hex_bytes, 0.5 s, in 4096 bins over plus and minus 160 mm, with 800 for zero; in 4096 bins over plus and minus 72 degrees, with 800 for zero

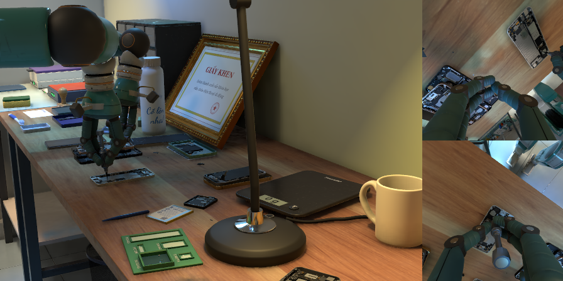R -232 333 1187, 1 100 0, -88 0 48, 3, tips 0 -9 145, 12 9 146, -12 13 145. L -232 335 1341, -20 95 -23, -33 -29 -90, 0, tips 0 6 145, 12 -4 146, -12 -3 146. Base. Camera 391, -1 25 97, 100 2 0

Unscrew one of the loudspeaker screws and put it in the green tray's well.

7F67F77D5800800800FFF800800800800800800800800800800800800800800800FFF800800800800800800800800800800800800
